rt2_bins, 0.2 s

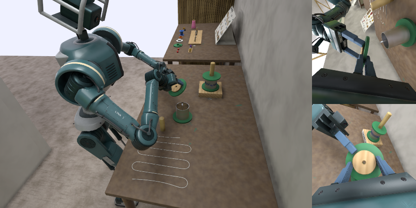R 424 57 195, 52 55 -65, 84 -23 49, 70. L 416 112 180, 35 -94 0, 53 20 -82, 7. Base. Camera 378 -815 765, -7 78 -62, 100 1 -9

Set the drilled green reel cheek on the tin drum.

0 128 128 128 128 128 128 65 128 128 128 128 128 128 252 128 128 128
